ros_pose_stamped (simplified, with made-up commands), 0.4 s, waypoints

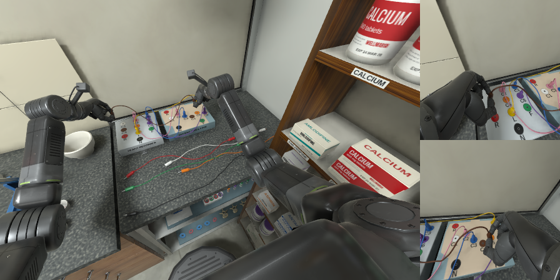R 665 -192 140, 26 45 -86, 91 -41 6, 2, tips 17 34 106, 19 57 108, 7 45 63, -10 43 56, -22 41 51. L 689 146 148, 11 -52 -85, -99 -11 -6, 2, tips 17 -34 106, 19 -57 108, 6 -45 63, -10 -43 56, -22 -42 51. Base. Camera 68 -30 571, 62 -25 -74, -37 -93 0
right_pose: {position: {x: 0.6647, y: -0.1923, z: 0.1400}, orientation: {x: -0.806, y: -0.528, z: -0.240, w: 0.119}}
right_gripper: {position: 0.0021}
right_thumb: {thumb_x: 0.0174, thumb_y: 0.0340, thumb_z: 0.1061}
right_index: {index_x: 0.0190, index_y: 0.0575, index_z: 0.1078}
right_middle: {middle_x: 0.0067, middle_y: 0.0446, middle_z: 0.0632}
right_ring: {ring_x: -0.0103, ring_y: 0.0425, ring_z: 0.0562}
right_little: {little_x: -0.0217, little_y: 0.0413, little_z: 0.0510}
left_pose: {position: {x: 0.6892, y: 0.1458, z: 0.1479}, orientation: {x: 0.711, y: -0.647, z: 0.223, w: 0.163}}
left_gripper: {position: 0.0019}
left_thumb: {thumb_x: 0.0172, thumb_y: -0.0340, thumb_z: 0.1062}
left_index: {index_x: 0.0191, index_y: -0.0572, index_z: 0.1085}
left_middle: {middle_x: 0.0062, middle_y: -0.0446, middle_z: 0.0628}
left_ring: {ring_x: -0.0101, ring_y: -0.0425, ring_z: 0.0561}
left_little: {little_x: -0.0218, little_y: -0.0417, little_z: 0.0510}
base: {forward: 0.0000, left: 0.0000, turn_left: 0.000}

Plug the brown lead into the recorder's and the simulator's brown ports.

right_pose: {position: {x: 0.6966, y: -0.1770, z: 0.0900}, orientation: {x: -0.793, y: -0.490, z: -0.309, w: 0.188}}
right_gripper: {position: 0.0011}
right_thumb: {thumb_x: 0.0178, thumb_y: 0.0415, thumb_z: 0.1021}
right_index: {index_x: 0.0199, index_y: 0.0492, index_z: 0.1028}
right_middle: {middle_x: 0.0067, middle_y: 0.0439, middle_z: 0.0639}
right_ring: {ring_x: -0.0104, ring_y: 0.0427, ring_z: 0.0558}
right_little: {little_x: -0.0214, little_y: 0.0413, little_z: 0.0511}
left_pose: {position: {x: 0.7208, y: 0.1440, z: 0.0899}, orientation: {x: 0.728, y: -0.579, z: 0.287, w: 0.227}}
left_gripper: {position: 0.0006}
left_thumb: {thumb_x: 0.0184, thumb_y: -0.0424, thumb_z: 0.1012}
left_index: {index_x: 0.0203, index_y: -0.0490, index_z: 0.1042}
left_middle: {middle_x: 0.0062, middle_y: -0.0444, middle_z: 0.0631}
left_ring: {ring_x: -0.0102, ring_y: -0.0427, ring_z: 0.0558}
left_little: {little_x: -0.0214, little_y: -0.0417, little_z: 0.0510}
base: {forward: 0.0001, left: 0.0000, turn_left: 0.000}
